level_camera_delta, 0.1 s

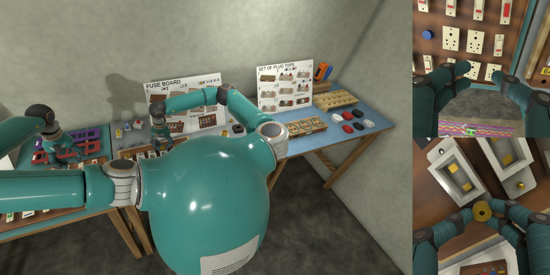R -165 798 687, 0 100 1, -98 0 17, 14, tips 0 -18 144, 12 17 146, -12 11 147. L -478 683 492, 0 100 0, 90 0 43, 25, tips 0 22 145, 12 -21 146, -12 -21 146. Base. Camera 856, 4 72 69, 100 -6 0

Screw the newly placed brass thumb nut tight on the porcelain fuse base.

R500499500500492500504t500497500i500503500m500502500 L500500500500500500501t500500500i500500500m500500500
